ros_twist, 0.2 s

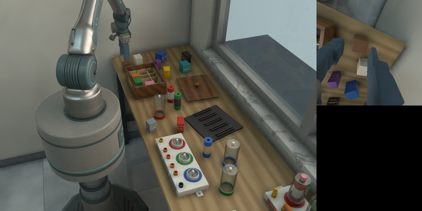R 178 625 115, -6 14 -99, -33 93 15, 53. Base. Camera 249 -1014 1000, 6 78 -62, 100 -9 -1

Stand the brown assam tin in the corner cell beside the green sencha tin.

twist: {linear: {x: -0.003, y: 0.011, z: 0.000}, angular: {x: 0.00, y: 0.00, z: 0.00}}
gripper: {position: 0.053}
cmd_vel: {linear: {x: 0.000, y: 0.000}, angular: {z: 0.00}}
